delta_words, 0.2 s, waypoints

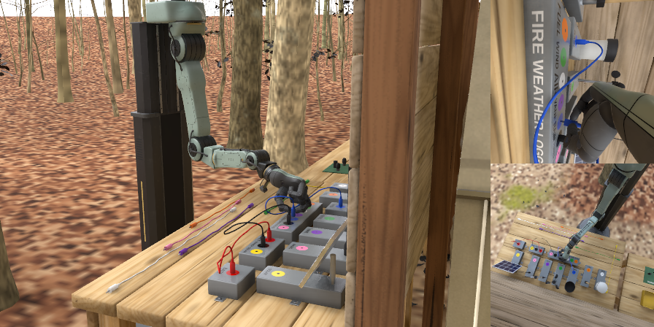R 153 555 1666, -4 56 -83, 99 -6 -9, 1, tips 21 40 129, 24 67 131, 8 54 76, -13 51 68. Base. Camera 625, 0 23 97, 100 2 0

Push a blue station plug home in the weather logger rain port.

R down 7 tipaway 8 tipright 8 close 1t504521489i505480486m500500501r500499500 B500500499
